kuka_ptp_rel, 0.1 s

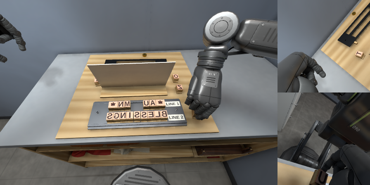R joints 119 38 -102 104 142 -100 -106, 349 -148 954, -2 0 -100, -99 14 2, 14, tips 15 26 124, 15 66 125, 6 45 63, -10 41 57, -22 41 51. L joints 149 84 -95 110 100 -94 19, 388 398 1107, 0 0 -100, -98 18 0, 25, tips 15 -19 124, 15 -75 125, 6 -43 74, -9 -40 65, -21 -39 60. Torso joints 193. Base. Head 7 42. Camera 148 12 1271, 63 9 -77, 12 -99 -2

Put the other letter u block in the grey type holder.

R: PTP_REL {A1 0.18, A2 0.37, A3 0.11, A4 0.22, A5 0.53, A6 2.22, A7 3.40}
R: GRIP(0.2)
L: GRIP(24.9)
